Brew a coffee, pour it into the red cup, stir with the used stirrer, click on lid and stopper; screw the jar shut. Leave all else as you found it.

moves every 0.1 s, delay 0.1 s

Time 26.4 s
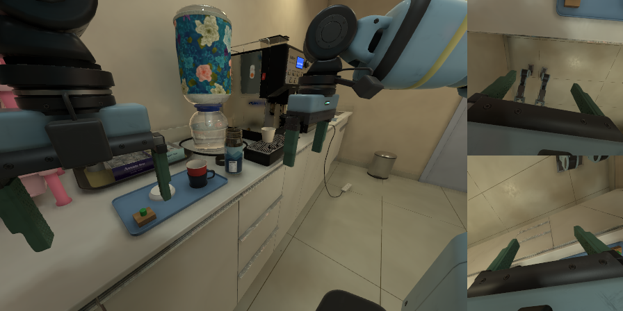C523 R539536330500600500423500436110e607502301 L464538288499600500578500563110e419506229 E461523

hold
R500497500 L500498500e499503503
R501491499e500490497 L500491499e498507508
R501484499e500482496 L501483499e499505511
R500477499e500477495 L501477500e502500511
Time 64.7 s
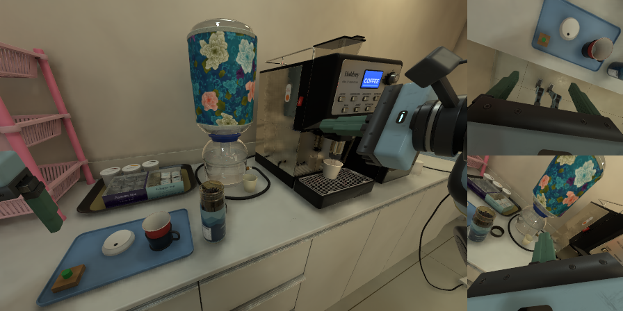C522 R546517329454517587544419539000e618567296 L417552291493599513588500548100e373527230 E483522

hold
hold
hold
hold
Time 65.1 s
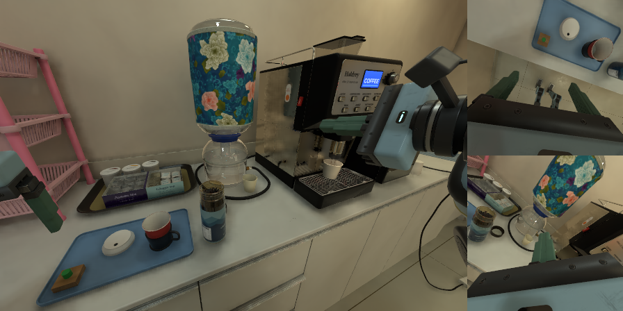C522 R546517329454517587544419539000e618567296 L417552291493599513588500548100e373527230 E483522

hold
hold
hold
hold
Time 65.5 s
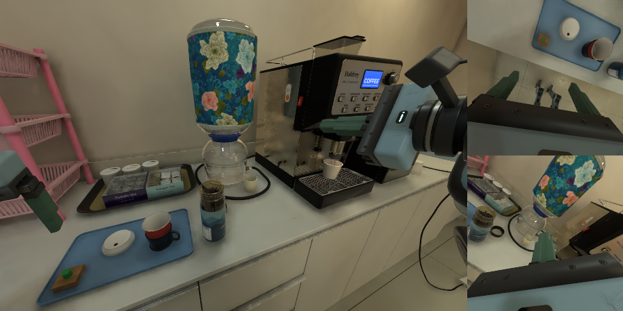C522 R546517329454517587544419539000e618567296 L417552291493599513588500548100e373527230 E483522

hold
hold
hold
hold
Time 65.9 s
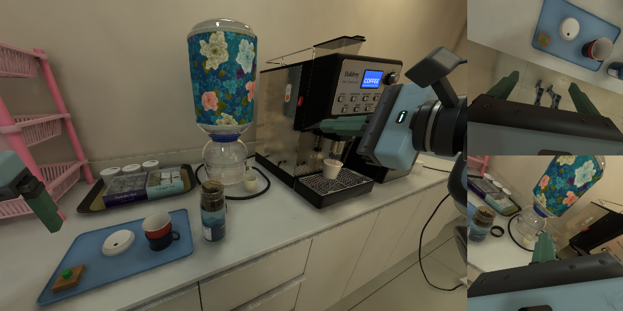C522 R546517329454517587544419539000e618567296 L417552291493599513588500548100e373527230 E483522

hold
hold
hold
hold
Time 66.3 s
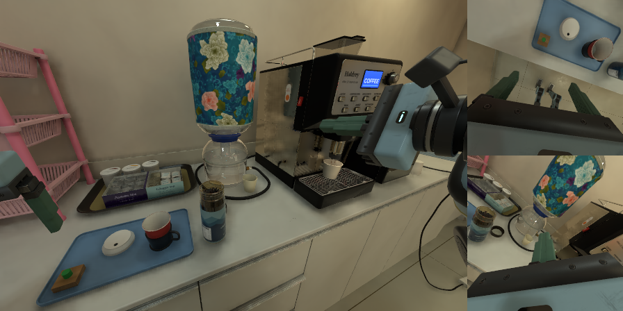C522 R546517329454517587544419539000e618567296 L417552291493599513588500548100e373527230 E483522

hold
hold
hold
hold
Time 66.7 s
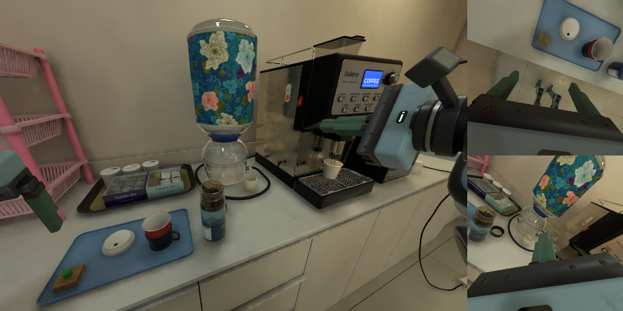C522 R546517329454517587544419539000e618567296 L417552291493599513588500548100e373527230 E483522

hold
hold
hold
hold
